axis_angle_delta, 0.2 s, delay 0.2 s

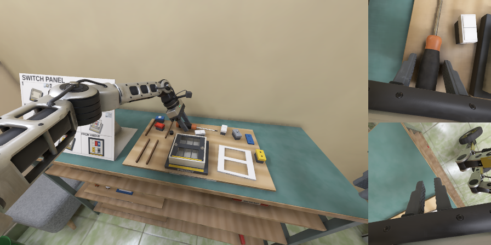R 305 -343 941, 0 0 -100, -94 35 0, 18. L 588 79 828, -3 -51 -86, -100 3 2, 46. Base. Camera 125 14 1207, 78 13 -61, 17 -99 0

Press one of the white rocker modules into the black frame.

left position: 0.0 0.0 0.6; rotation: -0.17 -0.19 -0.97 0.1; gripper: 4.7
base: 0.0 0.0 0.0
